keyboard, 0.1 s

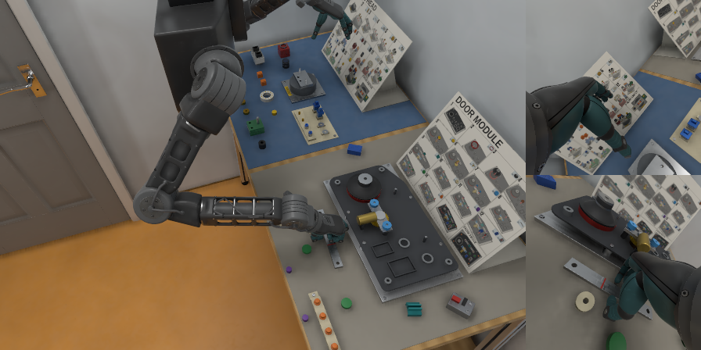R 109 1096 653, -1 100 0, 98 1 19, 17, tips 17 24 107, 17 69 108, 6 44 74, -10 40 66. L 172 843 1312, 0 100 -1, -100 0 9, 96, tips 15 12 123, 21 -106 124, 4 -106 125, -13 -107 122. Base. Camera 1097, -6 77 64, 100 8 0

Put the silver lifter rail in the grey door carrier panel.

R> f1 x4 index 0 -2 0
